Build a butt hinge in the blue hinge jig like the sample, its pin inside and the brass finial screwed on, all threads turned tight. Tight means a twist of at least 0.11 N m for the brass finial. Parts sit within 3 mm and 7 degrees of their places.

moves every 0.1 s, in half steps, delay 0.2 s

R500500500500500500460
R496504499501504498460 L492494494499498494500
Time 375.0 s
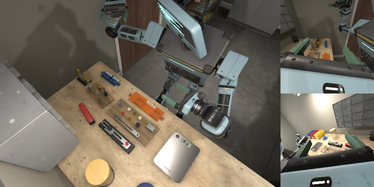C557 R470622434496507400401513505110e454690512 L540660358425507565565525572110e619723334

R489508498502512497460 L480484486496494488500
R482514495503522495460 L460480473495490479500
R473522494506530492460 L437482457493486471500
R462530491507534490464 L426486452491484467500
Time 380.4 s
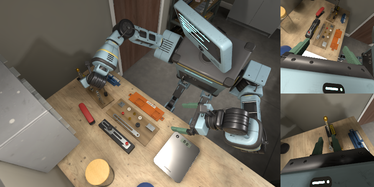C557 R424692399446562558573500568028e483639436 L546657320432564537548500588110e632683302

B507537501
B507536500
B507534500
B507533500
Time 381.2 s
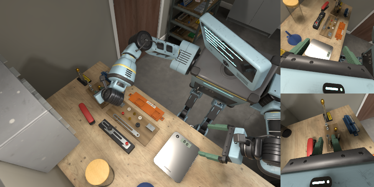C557 R447692376446562558573500568028e506639413 L569657297432564537548500588110e654683279

B503518500
B503514501
B502510500
B501506500
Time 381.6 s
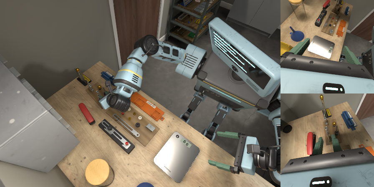C557 R454692369446562558573500568028e513639406 L576657290432564537548500588110e661683273

hold
hold
hold
hold
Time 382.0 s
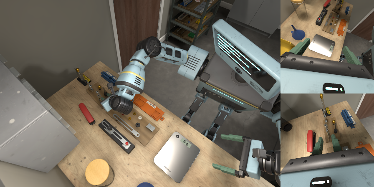C557 R456692367446562558573500568028e515639404 L578657288432564537548500588110e663683270

hold
R493512507
R483526515
R474540523
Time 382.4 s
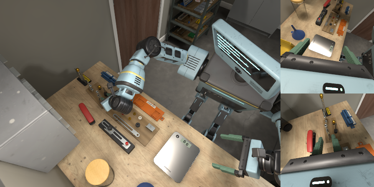C557 R456692367446562558573500568028e515639404 L578657288432564537548500588110e663683270

R468546529499500502500
R466546532
R468542532
R474536528
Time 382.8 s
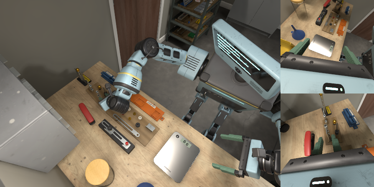C557 R450699372446561558573500568028e512642406 L578657288432564537548500588110e663683270

R478526521
R485516514
R492510509
R497504505
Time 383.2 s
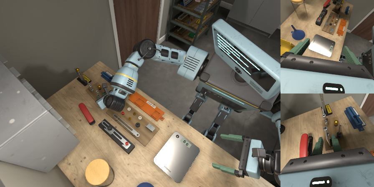C557 R444707378446561558573501568028e509646409 L578657288432564537548500588110e663683270

hold
R500500500500502500472
hold
hold
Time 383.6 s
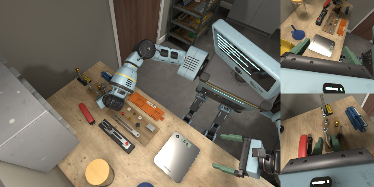C557 R443708379446561557573501568028e509647410 L578657288432564536548500588110e663683270

hold
hold
hold
R500492500
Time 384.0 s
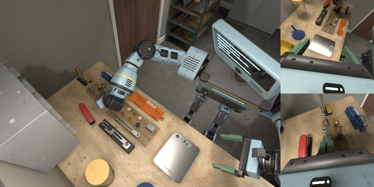C557 R443708379446561558574501568002e509647409 L578657288432564537548500588110e663683270

R500484500
R500470500
R500458500
R500442507499498502500
R502430518e509476533
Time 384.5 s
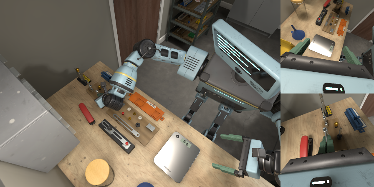C557 R443705379446561558574501568002e510645410 L578657288432564537548500588110e663683270

R502418533500498500500
R500416549501496498500
R502424564502494501500
R503442577502494501500
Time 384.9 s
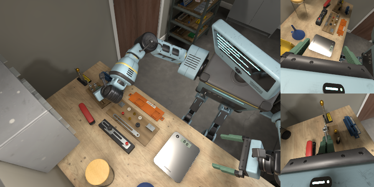C557 R443690383445562557573501569002e512640417 L578657288432564537548500588110e663683270

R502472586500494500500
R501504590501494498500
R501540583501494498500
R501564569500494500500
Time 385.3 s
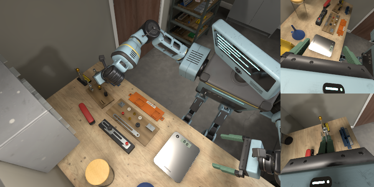C557 R444678399443561554569501572002e515637435 L578657288432564537548500588110e663683270

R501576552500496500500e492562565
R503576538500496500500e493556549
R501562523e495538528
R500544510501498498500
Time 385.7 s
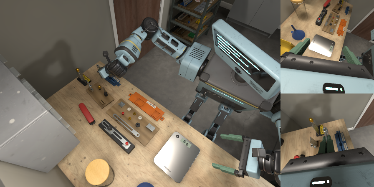C557 R444690415441562552566501575002e515648453 L578657288432564537548500588110e663683270

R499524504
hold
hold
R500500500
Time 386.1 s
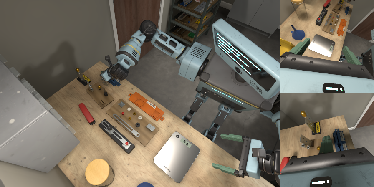C557 R444701419440562551565500576000e514654457 L578657288432564537548500588110e663683270

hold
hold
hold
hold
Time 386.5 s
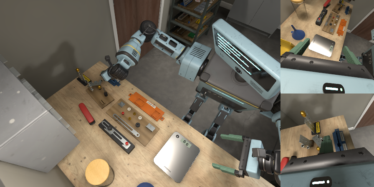C557 R444701419440562551565500576000e514654457 L578657288432564537548500588110e663683270

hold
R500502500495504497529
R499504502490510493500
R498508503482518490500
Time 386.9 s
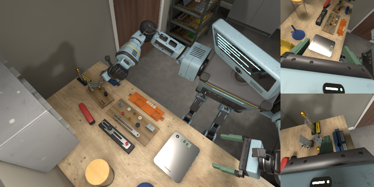C557 R444701419440562551565500576000e514654457 L578657288432564537548500588110e663683270

R498510503477522487500
R498512503476522486500
R496512502476524486500
R493512503476524486500
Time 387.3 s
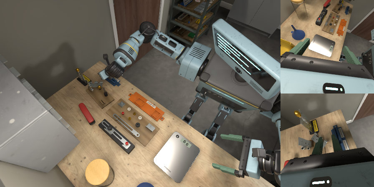C557 R444702419451572549574504568029e513655456 L578657288432564536548500588110e663683270

R491512503474524485500
R489514505474524485500
R487514505476524486500
R485514507476524486500
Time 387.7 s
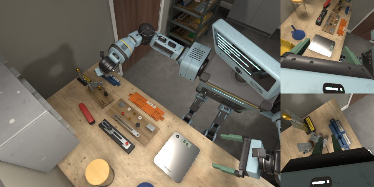C557 R442705420468585541585506552029e511657455 L578657288432564536548500588110e663683270

R485514504476524486500
R485516504476524486500
R488516504476524486500
R492514502474524485500
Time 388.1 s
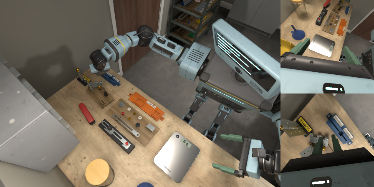C557 R439709421487595527595504532029e509658450 L578657288432564536548500588110e663683270

R493514500476524486500
R495514497476524486500
R499514494475524487500
R501512496476524486500
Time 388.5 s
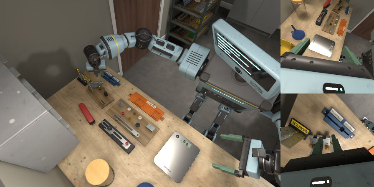C557 R437712421499599511599499516029e508660447 L578657288432564536548500588110e663683270

R502510497476522486500
R502506494481518489500
R502504497486514493500
R501502496
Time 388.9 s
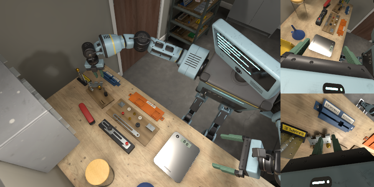C557 R437714420510599491599490500029e506663445 L578657288432564536548500588110e663683270

hold
R500500500
hold
R500502500
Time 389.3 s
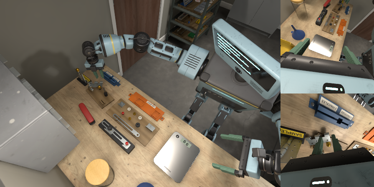C557 R437715419513598484599486494029e506664445 L578657288432564536548500588110e663683270

R500516500498500499500
R501532498496500499500
R501536498496500499500
R502530497
R503524495
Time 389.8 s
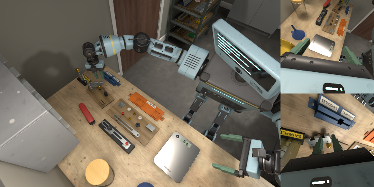C557 R437718419513598483599486495029e506666446 L578657288432564537548500588110e663683270

R503522495
R502518497
R502514497
R501508498
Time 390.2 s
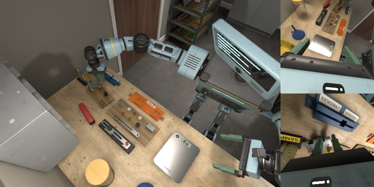C557 R438724418513598482599486495029e506668447 L578657288432564537548500588110e663683270

R500506500
hold
hold
hold
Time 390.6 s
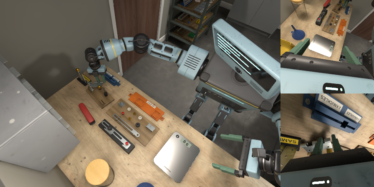C557 R438726418513598482599486495029e506668447 L578657288432564537548500588110e663683270

R501498498500500500471
hold
hold
hold
